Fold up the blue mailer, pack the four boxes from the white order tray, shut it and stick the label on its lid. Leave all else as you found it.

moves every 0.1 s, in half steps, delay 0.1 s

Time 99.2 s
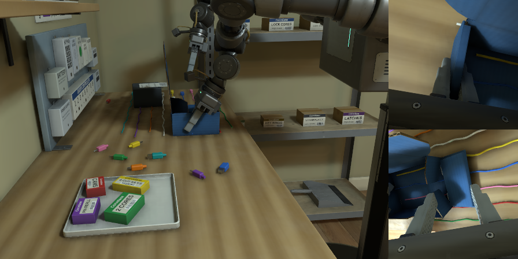C520 R495561574477589461492538592050e560486637 L494589499445583496492500600009e524494455

hold
hold
hold
hold
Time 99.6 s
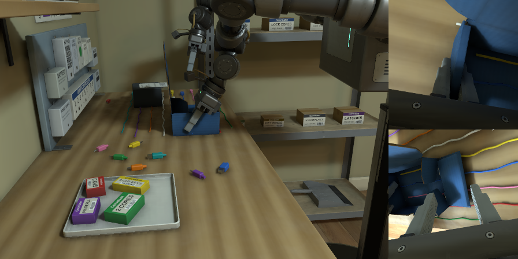C520 R495561576477587457493543590050e562488640 L494589499445583496492500600009e524494455

hold
R495506502
R494506500
hold
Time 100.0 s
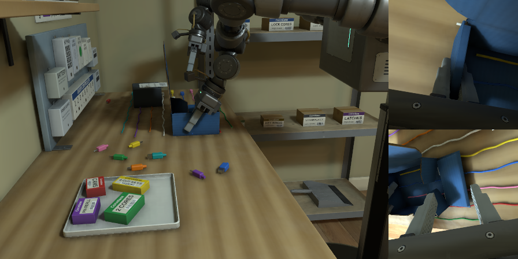C520 R495561577477587457493542590050e562488640 L494589499445583496492500600009e524494455

R496504501
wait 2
R500506487499530485500e490492488
R503510474498560471500e477490475
R505512463498578463500e468490465 L492522499
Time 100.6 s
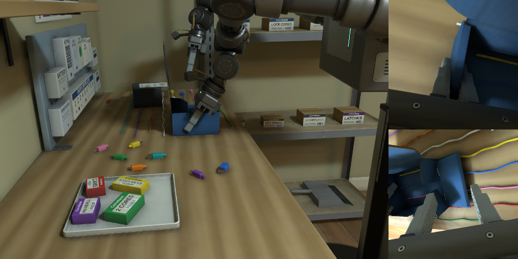C520 R495562576478588458499543590050e561488639 L494589499445583496492500600009e524494455

R506512466498580463500e467492462
R506514466498580463500
R504514465498580463500
R504520461498580463500
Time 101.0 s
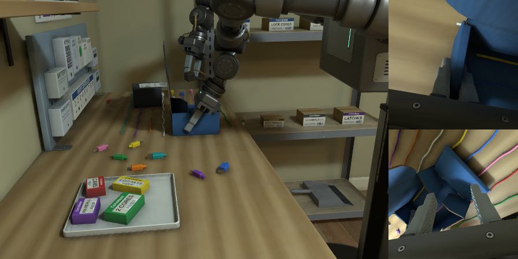C520 R497564569480593468554538575050e555486632 L494589499445583496492500600009e524494455

R501524456500580464500
R496538445502580465500
R491554437505576470500
R489578447504558478500e451542429
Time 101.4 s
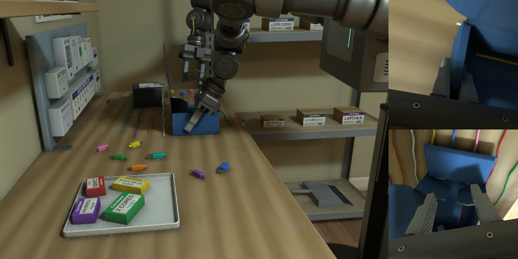C520 R498568561488597477592520534050e546488621 L494589499445583496492500600009e524494455

R493590461503536486500e464548447
R496568469
R499532461501504498500
R499504455
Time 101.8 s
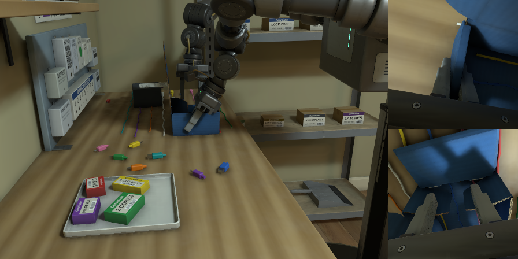C520 R497583552493598482599508507050e538496610 L494589499445583496492500600009e524494455

R502500454
R499502472
hold
hold
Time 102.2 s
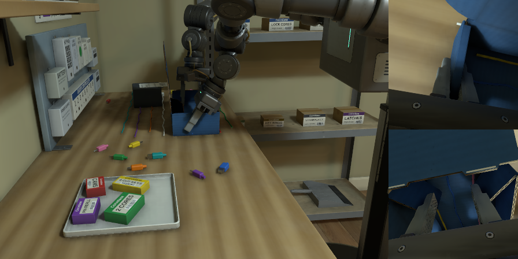C520 R497583544493598482599508507050e535497604 L494589499445583496491500600009e524494455

R496502501500500500503
R496502501500500500503
hold
R496504501498500499497
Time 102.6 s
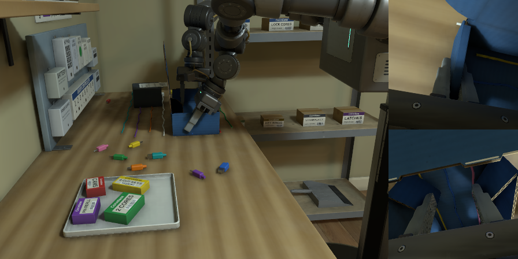C520 R497583544493598482599509507053e535497604 L494589499445583496492500600009e524494455

R496486518500498500500
R494452547501492503504
R493424559504474508515
R499414551507446515500
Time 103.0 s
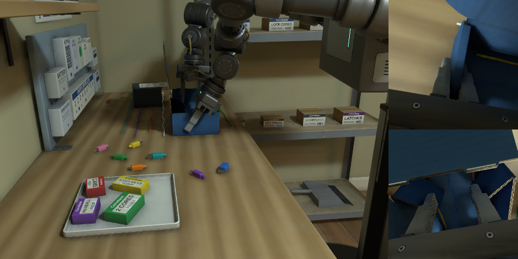C520 R497577549492598482599510510058e538491610 L494589499445583496492500600009e524494455

R500430536511426523511e531434531
R497452526509418527500
R492476527508418526511
R490490526504416525500
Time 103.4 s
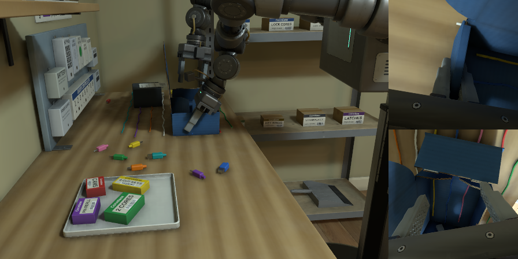C520 R497565555486598483584521550075e543483614 L494589499445583496492499600009e524494455

R489500526502418524511
R489508524499418527500
R489524517491420531510e533530561
R494550511478424532500e538556571
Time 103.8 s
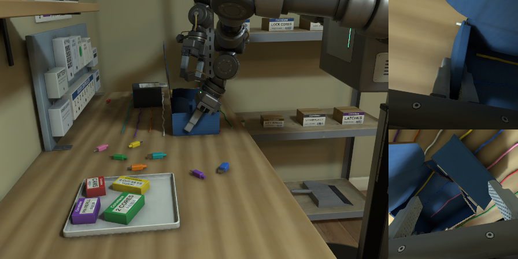C520 R496563560480595475540531586098e548483623 L494589499445583496492500600009e524494455

R495578502467440526500
R497602497460464517500
R498590482465484509500
R500550464 L492522499
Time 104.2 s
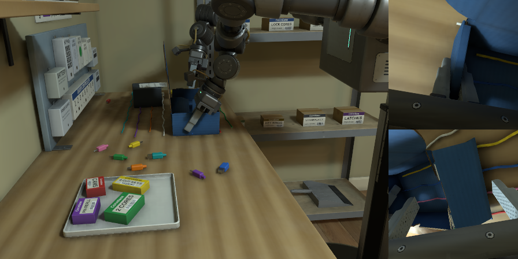C520 R496576561479584450496550586108e555497635 L494589499445583496492500600009e524494455

R500500453
R499474455
R499466461498500499484
R500468464494500498500
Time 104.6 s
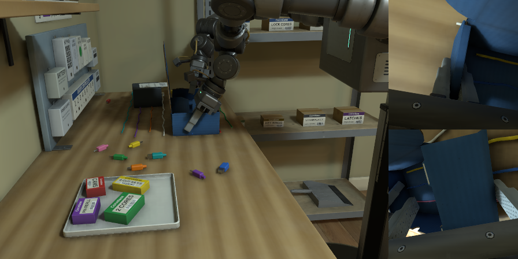C520 R497580554478579443494557582108e554503635 L494589499445583496492499600009e524494455

R501480468490500498464
R499496474486500497500
R497506484485500499500
R496506492492500499500
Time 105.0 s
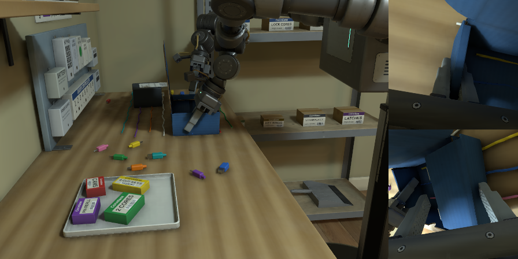C520 R497575548479576439494562579070e553503634 L494589499445583496492499600009e524494455

hold
hold
hold
hold
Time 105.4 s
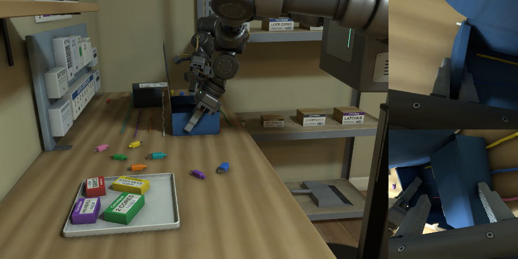C520 R497575547479574436494564576070e553504634 L494589499445583496492500600009e524494455

R488508498514504507494
R478514496531508515489
R472516494541510521500e460458445
R471516492541510521495
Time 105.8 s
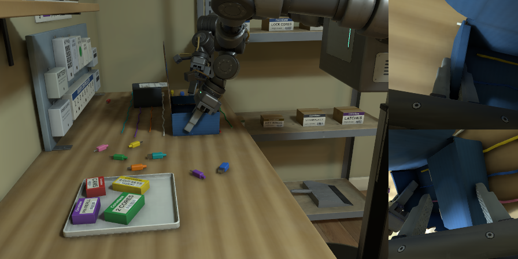C520 R496577547474579444493556582060e551502632 L494589499445583495491500600009e524494455

R472518494543508522500
R474522495544506520494
R475524499544504518500
R475526499543504518486
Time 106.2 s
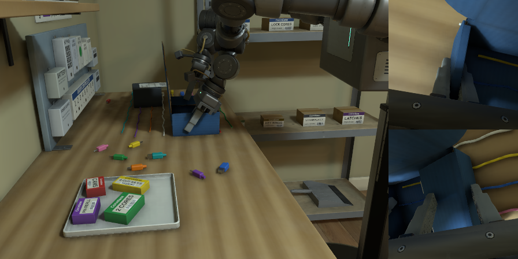C520 R492579547460587471492529595050e542494619 L494589499445583494489500599009e524494456

R475534506537502516500
R477540504527500514490
R480544514514500509490
R486540516504500506490
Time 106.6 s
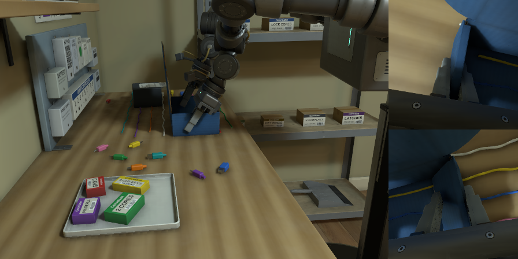C520 R488584548451587494493502600031e536492604 L494589498445583494489500599009e524494456

R489528517499500502482e503510510
R492522516500500500490e501508504
R492522516503502499490
R492522516505502498490
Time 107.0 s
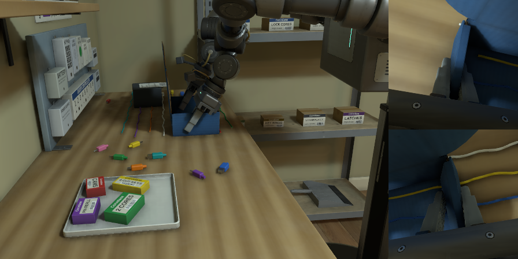C520 R487586549448585493491502600023e536494605 L494589498445583495489499599009e524494455

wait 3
R493522514
hold
hold
R496518511508504496504 L490524503500504513490
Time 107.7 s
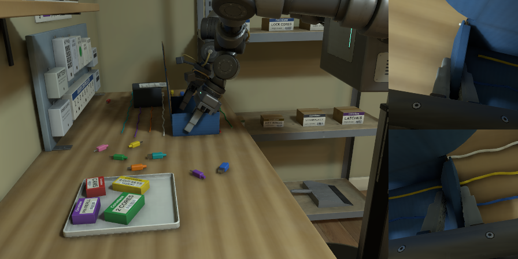C520 R487586549448585493491503600022e536494606 L494589498445583494489499599009e524494455

R498514506506504494510
R501510503 L490526503499502515500
R501508496507502492515 L490526503499502515500
R503508492506500489500 L489528502
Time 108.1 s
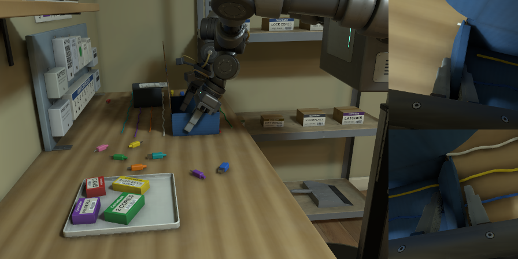C520 R488587549450587494492502600039e536494604 L494589499445583495491500600009e524494455

R503516492503500486504
R504526495502500484500 L489530500498498516500
R503528497502500484489
R501522503 L490530498
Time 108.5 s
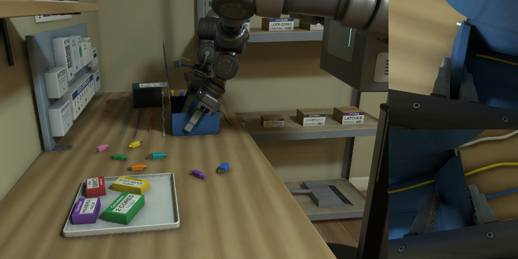C520 R490589548458591496492501600044e534494601 L494589499445583495492500600009e524494455

R497510509501500496474
R495504515 L489530496
R494502511501500498490
R495502513503500499490 L489530494
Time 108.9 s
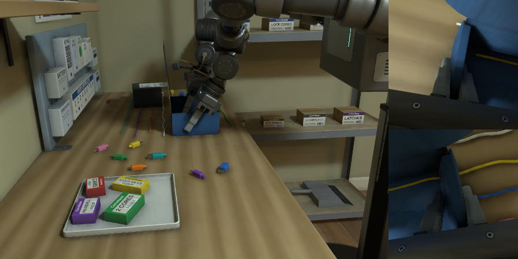C520 R490591550461592495492502600026e535495602 L494589499445583496492500600009e524494455

R495504515503500499490
R493502519503500499490 L490530492
R493502521503500499490
R492502521504500501490 L491530490
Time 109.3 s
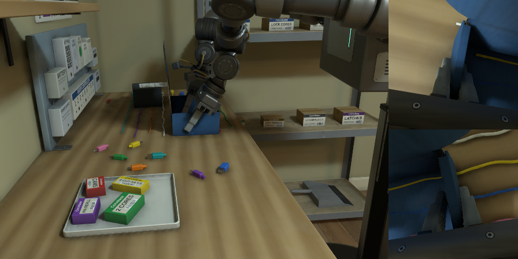C520 R490590551462592495492502600018e535495604 L494589499445583497492499600009e524494454

R492502521504502501491
R492502516504502499493
R493504514504502499494
R493502512504500499495
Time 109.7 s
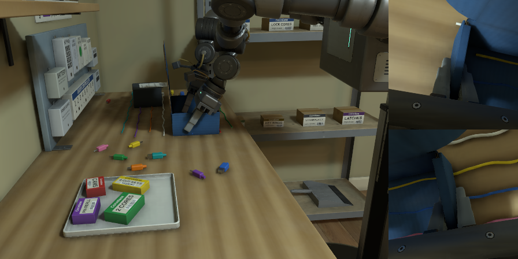C520 R490590552461592496492501600010e535495604 L494589499445583496492499600009e524494455

R493502512502500501495
hold
hold
hold
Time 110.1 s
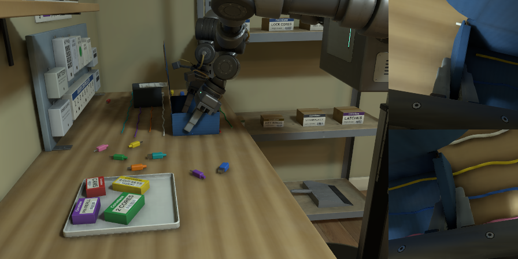C520 R490590552461592497492500600009e535495603 L494589499445583496492499600009e524494455

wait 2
R492504504499500508508
R494506498498500516500
R494510494496502522500
R492514493497500525500
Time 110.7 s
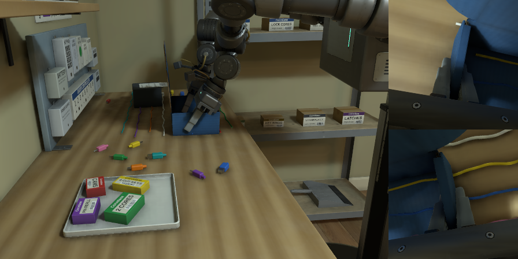C520 R490590552456590497492500600010e535495603 L494589499445583496492499600009e524494455

R493518491496500522500
R492526493496500522500
R493534491496498522500 L489530490
R490540492497498525500e497540503
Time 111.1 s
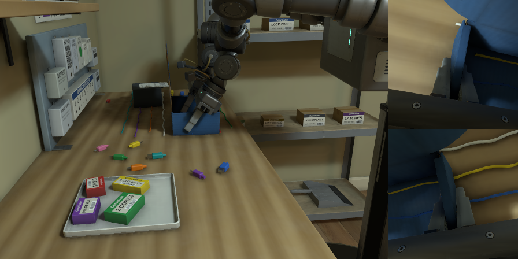C520 R489590552450586496493500600010e535497605 L494589499444583496492499600009e523494455

R490542492e497540503
R491546490496498522500e497542503
R493548491
hold
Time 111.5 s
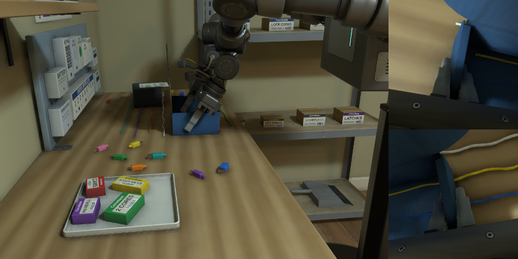C520 R489590552447585497493499600010e535497604 L494589499444583496492499600009e523494455

hold
R495548492496500518516 L489530490498496516517
hold
L489530490
R496550492
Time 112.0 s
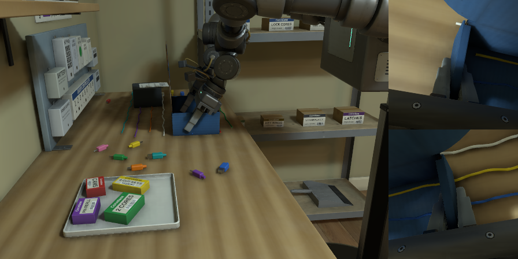C520 R488589552446584496493500600019e535497605 L494589499444583496492499600013e524495454

hold
L490530492497500514500
R496544494498500516508 L490522492497500514509
R492510497 L490480498496502511500
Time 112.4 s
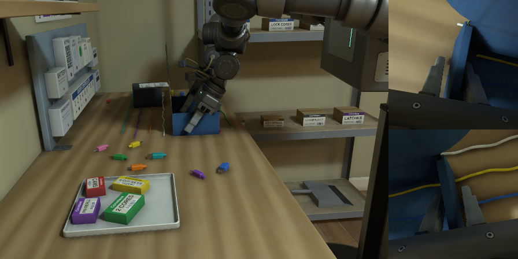C520 R488589551446584495493501600032e536497605 L494589499444583496490499600033e524495455

R491468501500502517500 L493434502496506511512
R499428504501502515500 L513400492499508504500e520402486
R516400510501502504500 L547398470501508492521e527382461
R533406533502502490500 L564428440500508487500e523408438
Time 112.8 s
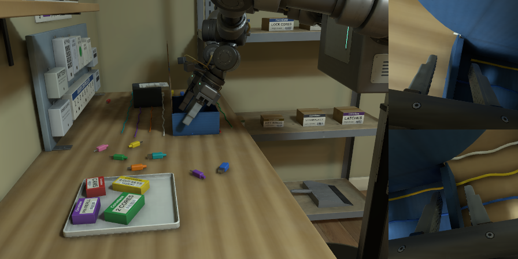C520 R488582552444583496493500600034e538488607 L495577498444583496494500600054e527479451

R533426561502502484500 L558464421500510489524e514448416
R522448585502502482500 L538488401501514492500e510476384
R516462595501500481500 L518498385499514491506
R518464598501500481500 L494502375499514491500
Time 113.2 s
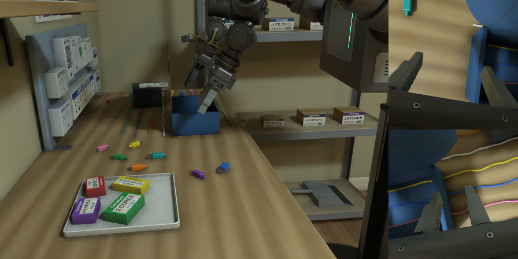C520 R494567564453588497494500600034e548479619 L505569482449586501501500600088e530472431

R521462601502500482497e560478571 L475506370499514491500
R521462599502500482500e557478559 L457510372501514492500
R519466600502500482500e556482552 L448512375500512494500
R517468600502500482500e551486546 L444514380498512493500
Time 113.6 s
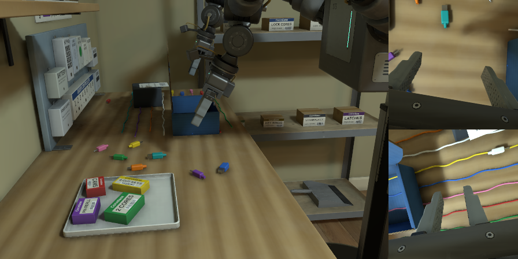C520 R498560581463593497493500600031e557475630 L500569460454589504510500600088e535476405

R518468598502500482500 L444512380498512493500
R513478564500500487500 L446510378498512493500
L449510375499512496500
L450512373499512496500e547538436
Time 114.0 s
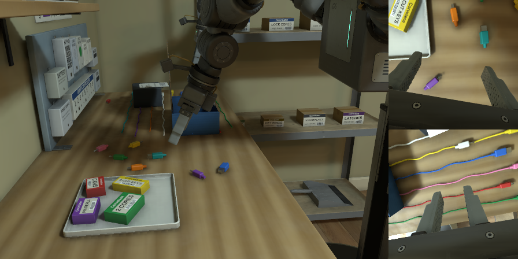C520 R501554599474597497493501600031e566473638 L488572433460591507519500598088e548485379

R499502497 L453512372498512495500
L453510372498510495500
L454510379498510495500
L458520387498510495500
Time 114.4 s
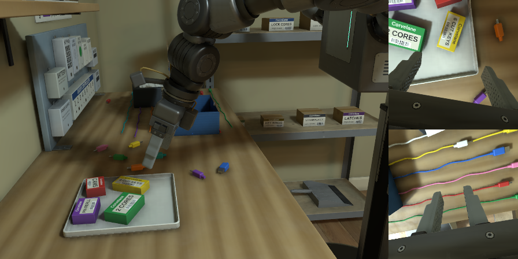C520 R501554599474597498493501600031e566473637 L478574408464593510526500597088e554490372

L461532401499508497500
L476528436498504499500e494532498
Le499518497
hold
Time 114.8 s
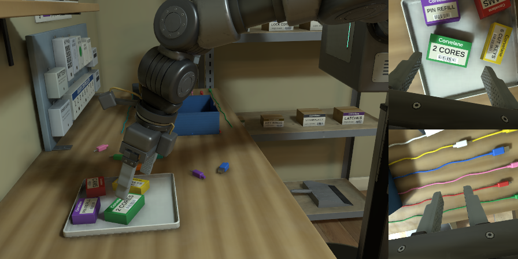C520 R501554599474597498493501600031e566473637 L472578392466593511530500595088e553494372

hold
L501500503
hold
hold
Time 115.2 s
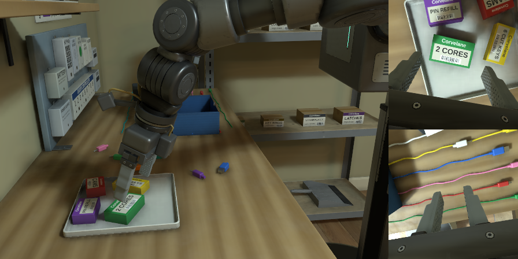C520 R501554599474597498493501600031e566473637 L472578392466593510530501595088e553495371

R503498499 L501502498
L501502498
R502498501
hold
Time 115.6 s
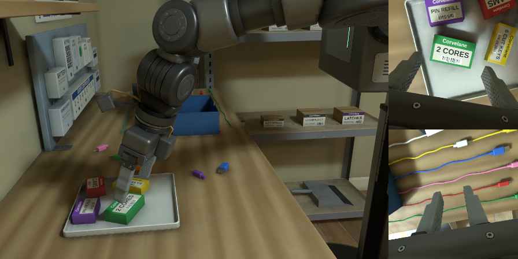C520 R501554599474597498493501600031e566473637 L472579392466593510530501595088e553495371

hold
L490522503501500498496
L482542504499502497500
R500500500 L479550505
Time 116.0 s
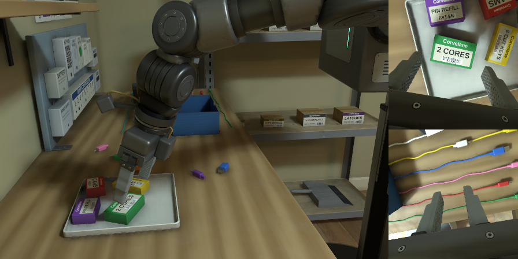C520 R501554599474597498493501600031e566473637 L471580392466593510530500595088e552496372

L484542503
L489534502
L490528503
L492518504
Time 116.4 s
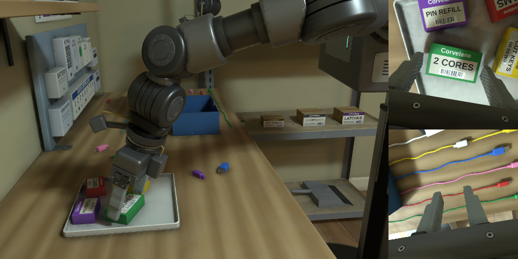C520 R501554599474597498493501600031e566473637 L468589392467594510531501595084e548500376

L496508501
L500502500
L502500501500500500496
hold
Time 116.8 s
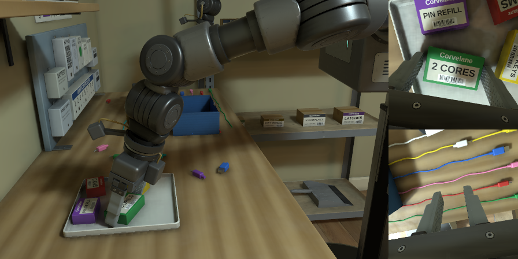C520 R501554599474597498493501600031e566473637 L466591393467594510531501595084e547502377

hold
L500500500500500500496
hold
L500500500500500500496
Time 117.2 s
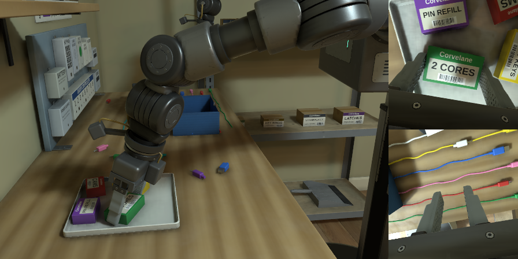C520 R501554599474597498493501600031e566473637 L467591393467594510531501595076e547502377

hold
L501500498500500500496
hold
hold
hold
L500500500500500500506
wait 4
L502498501
L502496501
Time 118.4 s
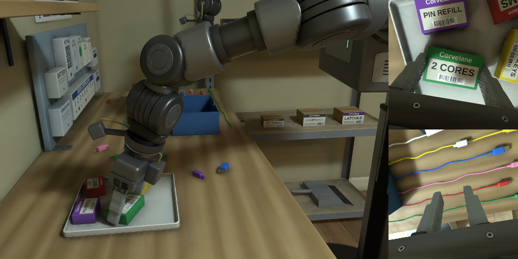C520 R501554599474597498493501600031e566473637 L467591393467594510531501595073e547502377

hold
hold
hold
L502464501
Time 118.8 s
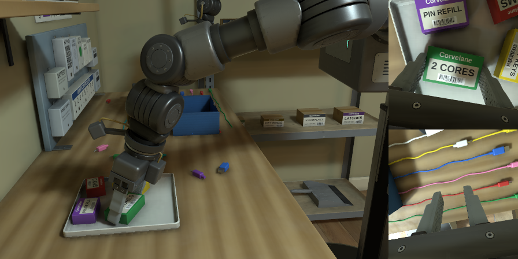C520 R501554599474597498493501600031e566473637 L467591393467594510531501595073e547502377

L507430505
L522412533500508500500
L541424568500518500500
L552448602500526500500
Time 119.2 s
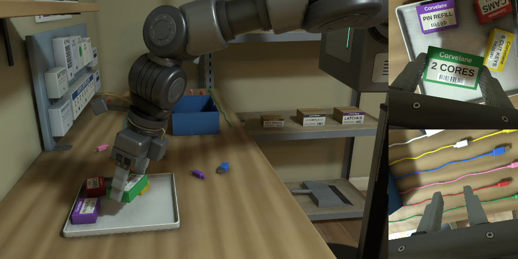C520 R501554599474597498493501600031e566473637 L469579396467594511534501594073e549496375

L556470620500530500500e506474500
L560484628501534498500e497476509
L560486633501536498500e487478519
L561486631501536498500e480482525
